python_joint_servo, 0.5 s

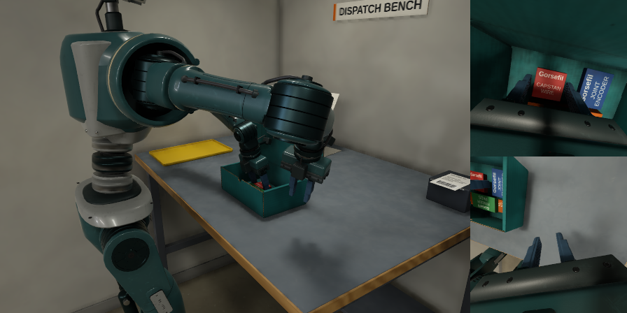R joints 78 72 -99 118 86 -60 18, 383 -264 122, 7 27 -96, 45 -87 -21, 31. L joints 72 17 -108 91 55 -67 88, 455 34 18, 26 0 -96, 1 -100 0, 66. Torso joints 480. Base. Camera -159 -906 519, 46 83 -33, 87 -49 -3
right.servo_j([1.369, 1.263, -1.732, 2.055, 1.496, -1.043, 0.312])
right.gripper.move(0.031)
left.servo_j([1.260, 0.297, -1.886, 1.589, 0.953, -1.162, 1.528])
left.gripper.move(0.066)
torso.move(0.480)
base.move(0.000, 0.000, 0.000)

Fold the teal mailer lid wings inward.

left.servo_j([1.395, 0.353, -1.804, 1.748, 1.073, -1.294, 1.526])
